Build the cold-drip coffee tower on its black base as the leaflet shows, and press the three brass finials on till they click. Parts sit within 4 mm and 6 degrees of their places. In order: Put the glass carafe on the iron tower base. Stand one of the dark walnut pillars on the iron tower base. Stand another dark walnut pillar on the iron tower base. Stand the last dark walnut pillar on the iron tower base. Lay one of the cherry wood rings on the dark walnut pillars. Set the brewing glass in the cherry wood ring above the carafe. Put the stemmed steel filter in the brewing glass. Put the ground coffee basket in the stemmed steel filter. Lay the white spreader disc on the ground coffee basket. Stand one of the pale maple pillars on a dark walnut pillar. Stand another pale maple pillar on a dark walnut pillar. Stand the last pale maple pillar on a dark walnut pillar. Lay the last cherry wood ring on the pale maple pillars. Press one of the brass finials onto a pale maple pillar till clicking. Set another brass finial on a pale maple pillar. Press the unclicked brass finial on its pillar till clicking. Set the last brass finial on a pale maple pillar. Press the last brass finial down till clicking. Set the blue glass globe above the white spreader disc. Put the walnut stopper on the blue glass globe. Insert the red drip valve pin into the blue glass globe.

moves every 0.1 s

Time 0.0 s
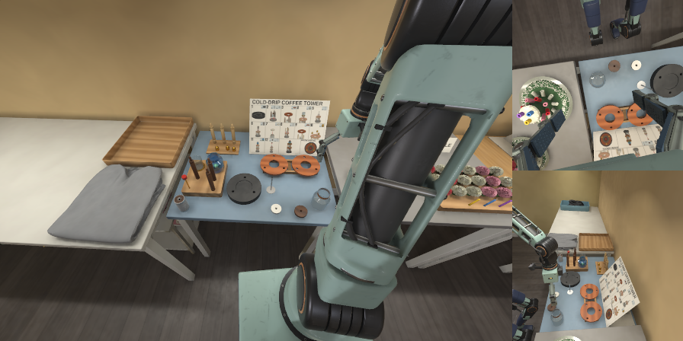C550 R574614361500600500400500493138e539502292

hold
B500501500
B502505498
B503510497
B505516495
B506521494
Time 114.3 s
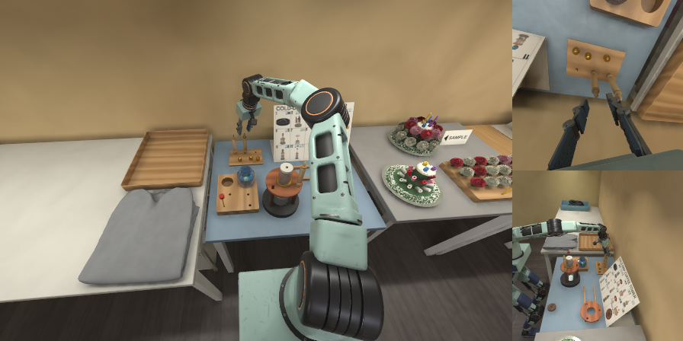C550 R485643439482594530415500448042e541560344

R500531500
R501527500
R500520500
R500509500
hold
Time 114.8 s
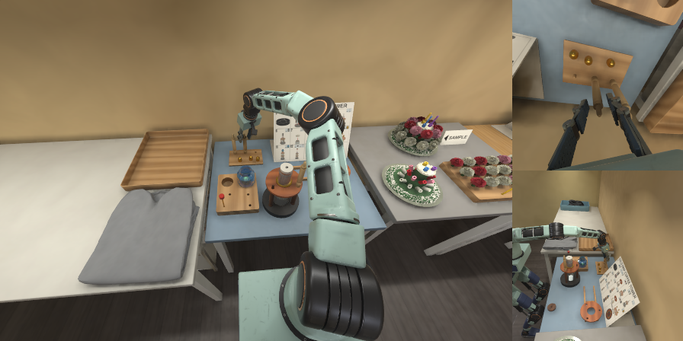C550 R485655439482594530415500448042e541565346

R500500500
hold
R500500500499500500472
hold
hold
hold
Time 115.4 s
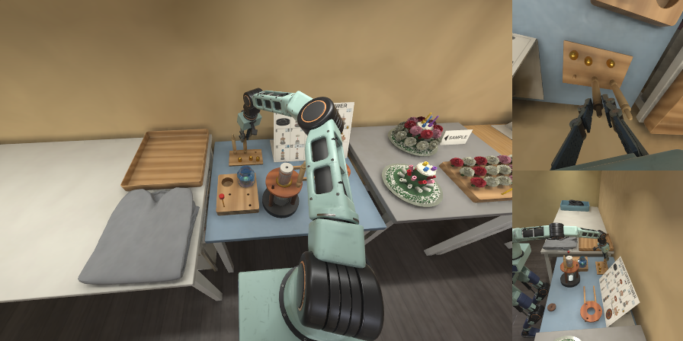C550 R485655439482594529415500448019e541566346

hold
hold
R500499500501500500494
R500492500
R500483499500500500500
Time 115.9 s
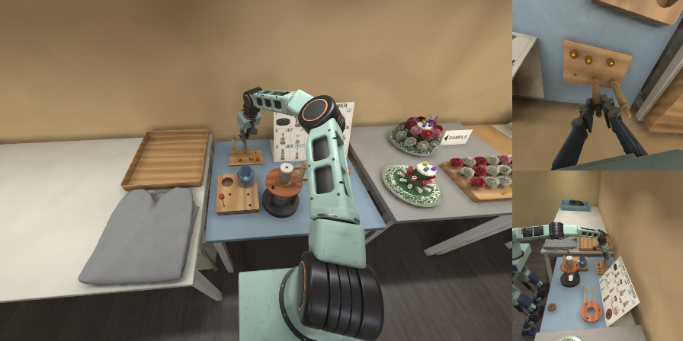C550 R485653439482594530415500448019e541564345

R501472496
R503465491500499500500e511478492
R508461480500496500500e521470487
R511461470500494500500e528465482
R514464463499493500500
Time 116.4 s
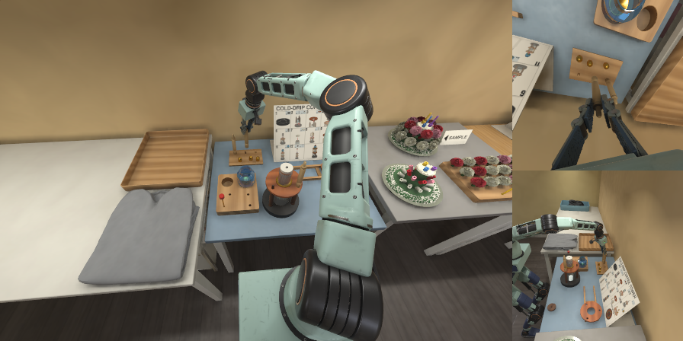C550 R489634429480594529418501443018e549550339

R515469459499493500500
R515473457499492500500
R516475456499492500500
R516476455498492500500e529476469
R516476455498492500500e528479467
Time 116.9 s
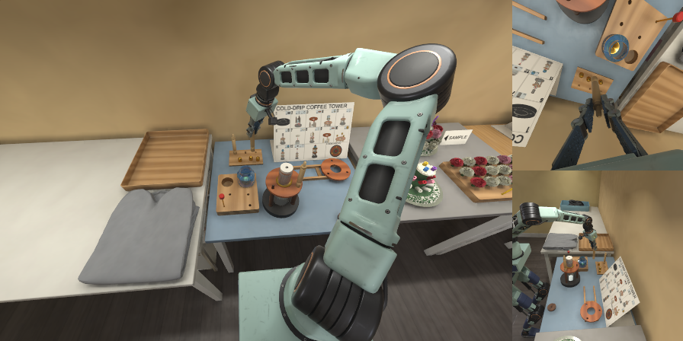C550 R497621408477594527426501433018e565532323

R517476455499492500500e526479464
R516476454499492500500
R516476454499491500500
R516476455498491500500
R517475455498492500500e523490460
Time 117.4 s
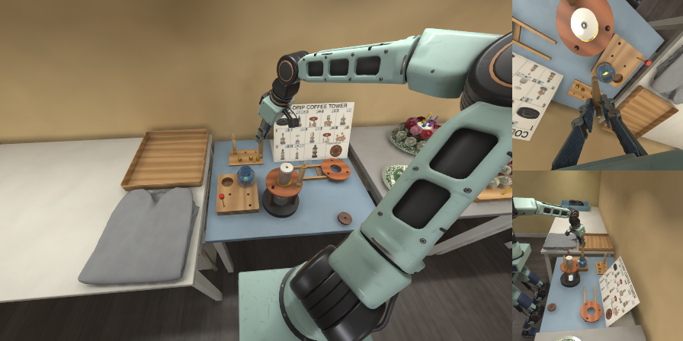C550 R506607382474594522437501422018e577521301

R516476455499492501500
R517478454499492501500
R517481453499492500500
R516489456499492500500
R514500461499493500500e523510471
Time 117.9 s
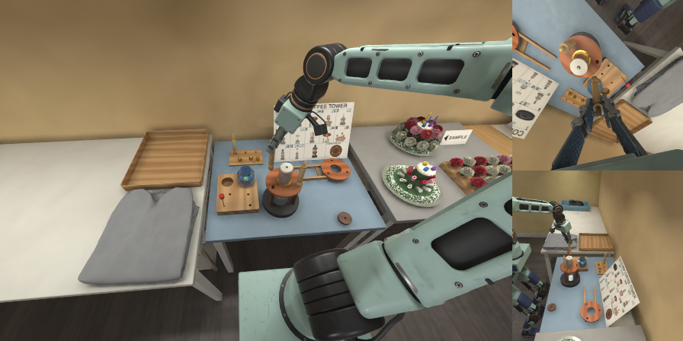C550 R515598358471594519449501414018e588519278

R510516473499495500500e518511484
R505527485499497501500
R502529494
R501523499
R500513500
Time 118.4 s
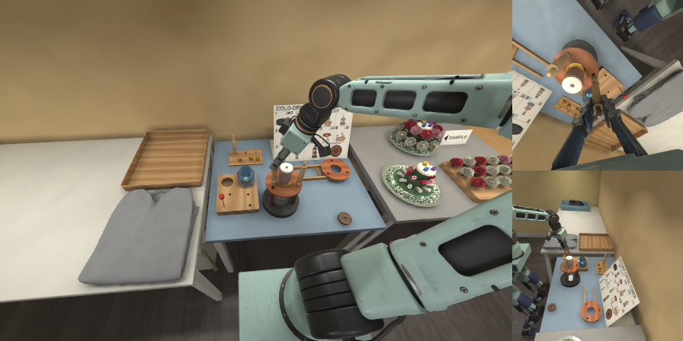C550 R517611351469594516452499412018e594523275

hold
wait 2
R500500500
R500502500
R501504500501500500500
R501505500
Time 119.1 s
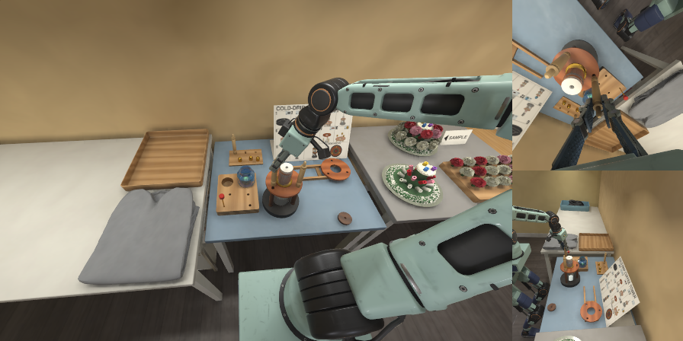C550 R517612351469594517452500412018e594523275

R500505499
R500505500
R500505500
R500505500
R500505500
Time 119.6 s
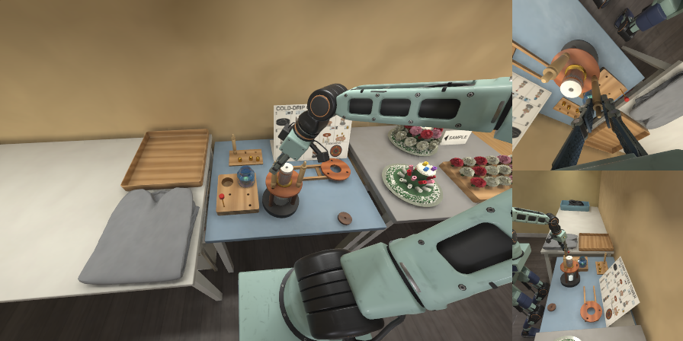C550 R517614351469594517452500412018e594523276

R500505500
R500505500
R500505500
R500505500
hold
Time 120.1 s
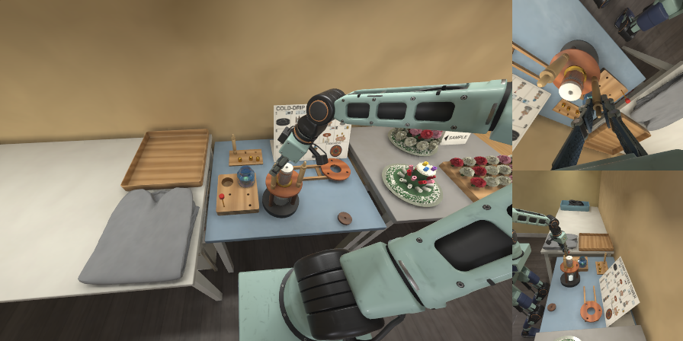C550 R517617351469594517452500412018e594523277

hold
hold
R500501500500500500523
hold
R500500500
hold
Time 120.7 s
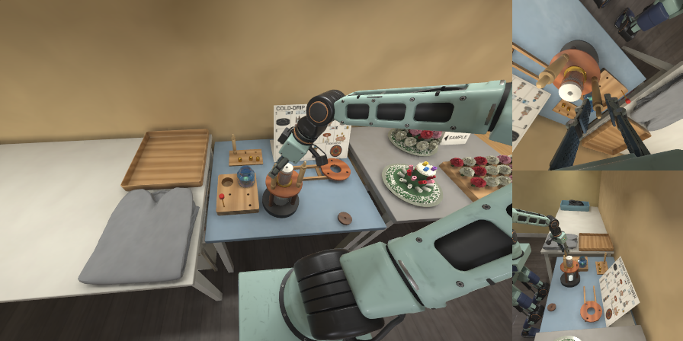C550 R517618351469594517452500412033e594523277

hold
hold
R500498500
R500491500
R500481500
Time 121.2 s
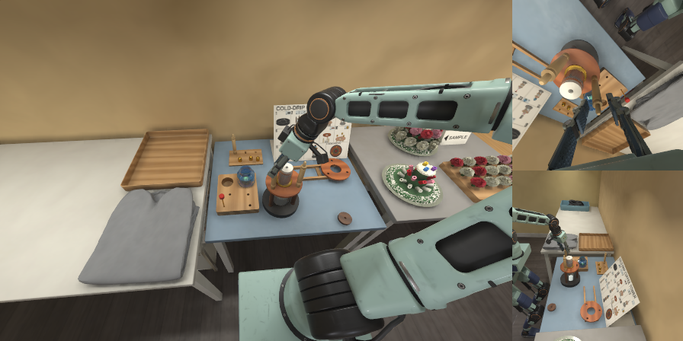C550 R517616351469594517452501412042e594523276

R500469500
R499461502
R496462507
R491470515500501500500
R484487528500503500500
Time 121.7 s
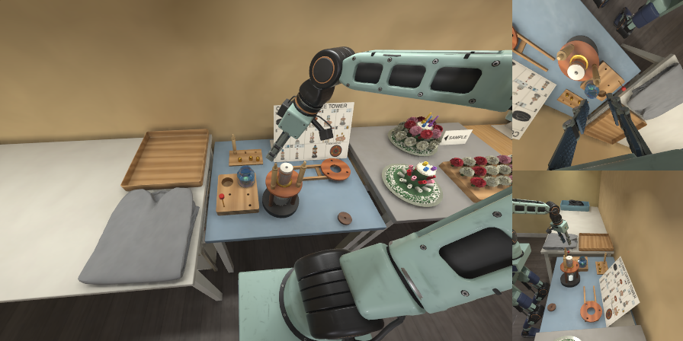C550 R515597356470594518451501413042e591520275

R479500539500505500500e478493538
R476511544500507500500e475496543
R476517544500508500500
R476520544501509500500
R476521544501509500500
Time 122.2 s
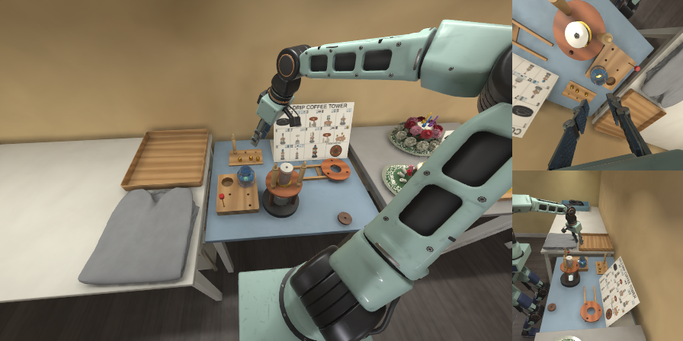C550 R502604379473594521440500420042e578518297

R477521544501509500500
R476521544501509500500e475515541
R476522544501508500500
R477522543501508500500
R477522543501509500500
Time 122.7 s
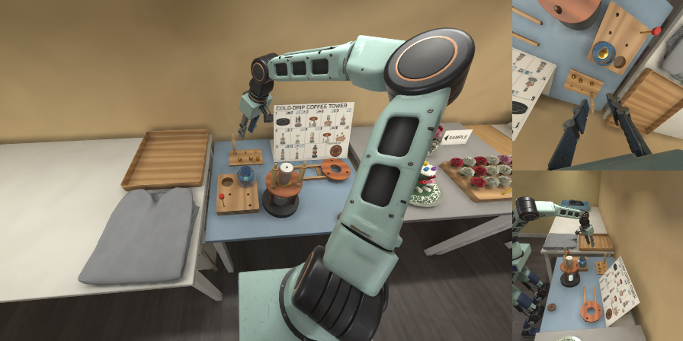C550 R489616402476594524428500430042e563527319

R477522543501509500500
R477522544501509500500
R477522544501509500500e468531531
R476522544501508500500
R477524543501508500500
